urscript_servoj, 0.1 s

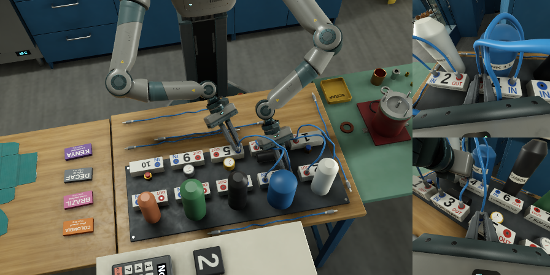R joints 59 25 -95 108 8 -64 77, 635 22 873, 70 33 -64, 42 -91 0, 12. L joints 76 26 -112 87 22 -67 108, 783 189 870, 74 20 -64, 26 -96 0, 11. Torso joints 795. Base. Camera 1499 -174 2326, -54 5 -84, 16 99 -5
servoj([1.0257, 0.4348, -1.6630, 1.8891, 0.1340, -1.1110, 1.3511]) # right
rq_move(231) # right
servoj([1.3188, 0.4470, -1.9480, 1.5233, 0.3774, -1.1749, 1.8810]) # left
rq_move(233) # left
set_torso([0.795])
set_base([0.000, 0.000, 0.0000])

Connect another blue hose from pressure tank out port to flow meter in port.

servoj([1.0268, 0.4207, -1.6775, 1.8360, 0.2071, -1.0837, 1.3267]) # right
rq_move(255) # right
servoj([1.2967, 0.4361, -1.9531, 1.4746, 0.4164, -1.1315, 1.8547]) # left
rq_move(255) # left
set_torso([0.791])
set_base([0.000, 0.000, -0.0001])
